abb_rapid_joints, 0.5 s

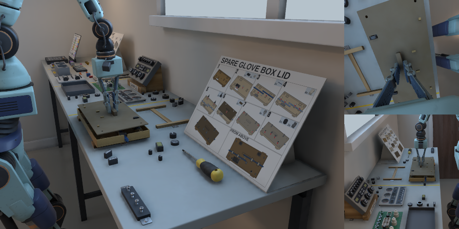R joints 1 18 -10 138 9 23 72, 353 -53 80, 3 0 -100, -100 0 -3, 13. Torso joints 418. Base. Camera 87 -1110 422, 41 85 -33, 90 -44 -1
MoveAbsJ [1.0,18.0,-9.5,137.8,9.1,22.9,71.8], vmax, fine, tool0;
g_MoveTo 13.1;
Set_torso [417.6];
Set_base [0.0,0.0,0.0];

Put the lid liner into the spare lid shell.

MoveAbsJ [1.8,20.0,-8.7,137.8,10.1,20.9,70.8], vmax, fine, tool0;
g_MoveTo 0.0;
